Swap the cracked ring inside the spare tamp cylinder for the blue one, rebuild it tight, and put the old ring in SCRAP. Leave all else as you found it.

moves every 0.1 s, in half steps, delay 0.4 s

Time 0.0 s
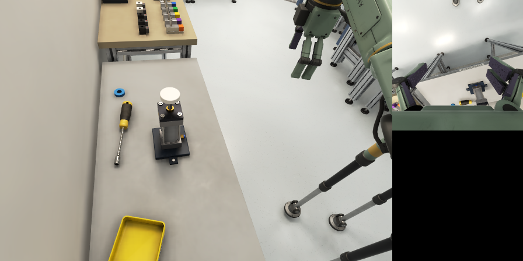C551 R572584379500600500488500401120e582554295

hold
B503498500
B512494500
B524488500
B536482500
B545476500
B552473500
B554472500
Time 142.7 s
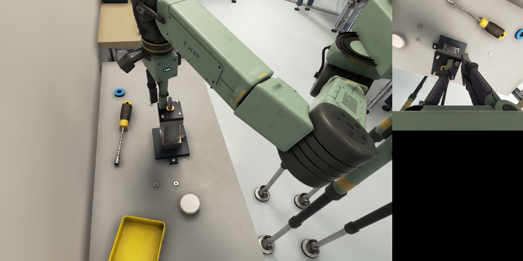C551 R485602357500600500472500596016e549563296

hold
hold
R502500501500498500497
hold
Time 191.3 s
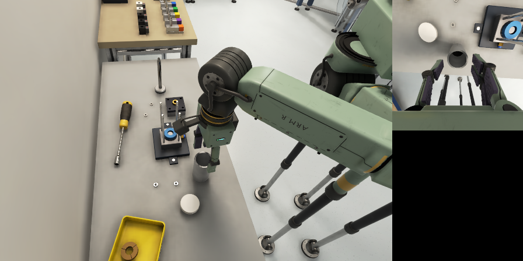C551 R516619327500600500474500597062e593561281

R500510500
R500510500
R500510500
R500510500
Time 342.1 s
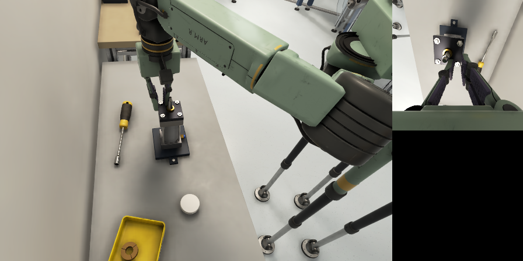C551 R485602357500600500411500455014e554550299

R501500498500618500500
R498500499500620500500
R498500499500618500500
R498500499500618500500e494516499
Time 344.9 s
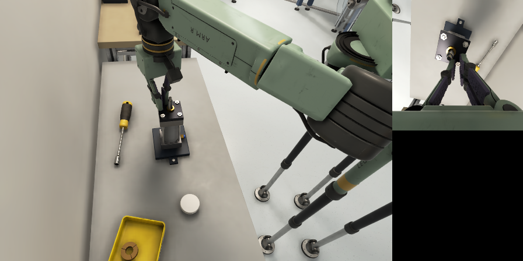C551 R485603357500600500414500450008e555548299

R499500497500620500500
R498500499500616500500e483544493
R498500499500616500500e488528498
R498500499502618501500e498506499
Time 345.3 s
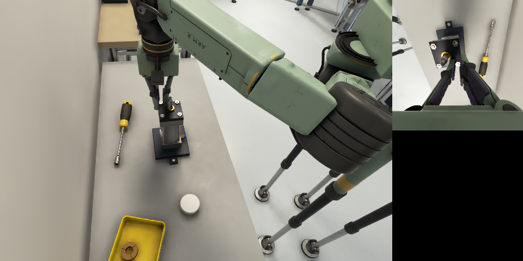C551 R485603357500600500402500518008e551557297

R498500499502620501500
R498500499500602500507e502494501
R499500502500522500500
R499500502500436500500
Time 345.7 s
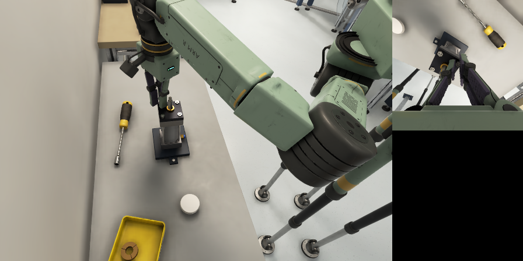C551 R485603357501600500442500581008e549562297

R500500500500396500500
R500498500500390500500
R502500501500390500500e510480503
R500500500500390500500e506490501
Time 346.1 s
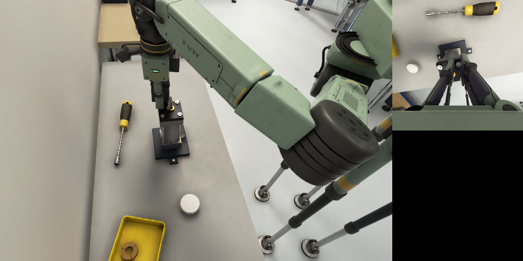C551 R485603357500600500488500599015e550559297

R500500500500386500500e503500499
R501500498500396500492e501500498
R503500499500434500500
R504500500500482500500
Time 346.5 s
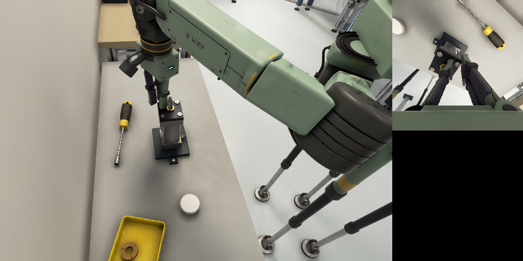C551 R485602357500600500426500567015e552554298

R503500499500542500500
R499500497500590500500
R499500497500612500497
R498500499500612500500e482542495
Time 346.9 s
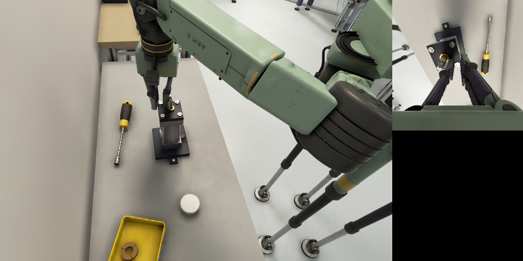C551 R485603357500600500400500501009e553553298

R498500499500612500500
R498500499502612501500e498508499
R498500499501612503500
R497500501499596502509e497502501
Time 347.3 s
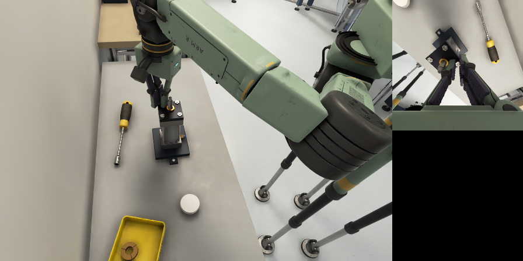C551 R485603357500600500422500562007e550561297

R497500501500516500500
R499500502500430500500
R499500502500390500500
R500500500500382500500
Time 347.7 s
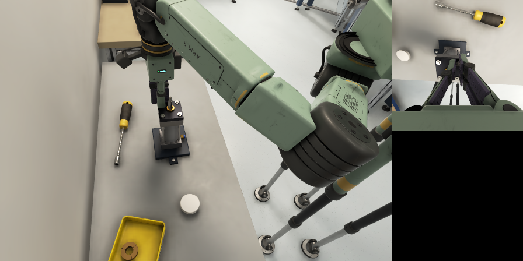C551 R485603357500600500485500599007e549563296

R500500500500382500500e513470505
R500500500500384500500e506488501
R501500498500384500500e503498499
R501500498500380500500e503498499
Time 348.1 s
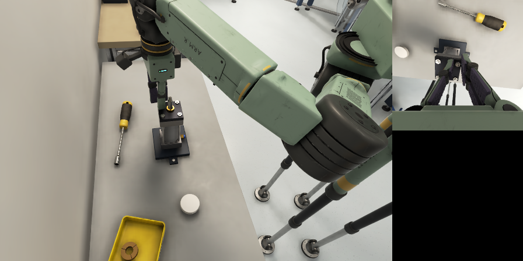C551 R485603357500600500458500591016e551558297

R502500501500380500500
R502500501501390498491
R502498501502430501500
R503498499502482501500
